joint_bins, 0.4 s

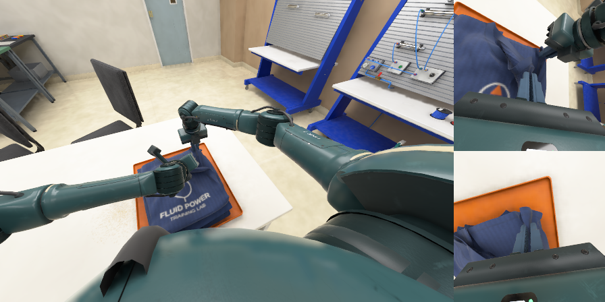R joints 71 14 -80 52 -112 77 39, 612 -115 83, 12 1 -99, 0 -100 -1, 7. L joints 73 16 -101 107 -161 73 115, 491 -45 143, 73 -23 -65, 1 -94 34, 4. Torso joints 402. Base. Camera 102 -34 580, 62 -30 -72, -43 -90 0

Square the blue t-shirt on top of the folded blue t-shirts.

128 127 128 128 128 128 128 18 128 128 128 128 128 128 128 3 128 128 128 128
